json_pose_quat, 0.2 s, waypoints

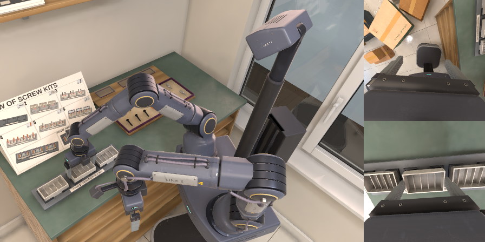R 542 -250 54, 6 -4 -100, -91 -42 -3, 100. L 429 118 318, 0 0 -100, 0 -100 0, 110. Base. Camera 535 535 1135, -33 -62 -71, -93 34 13
{"right": {"position": [0.542, -0.250, 0.054], "rotation": [0.001, 0.842, -0.538, 0.034], "gripper": 0.100}, "left": {"position": [0.429, 0.118, 0.318], "rotation": [0.000, -1.000, 0.000, 0.001], "gripper": 0.110}, "base": [0.000, 0.000, 0.000]}

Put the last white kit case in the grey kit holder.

{"right": {"position": [0.542, -0.250, 0.049], "rotation": [0.001, 0.843, -0.538, 0.007], "gripper": 0.090}, "left": {"rotation": [0.000, -1.000, 0.000, 0.000]}, "base": [0.000, 0.000, 0.001]}
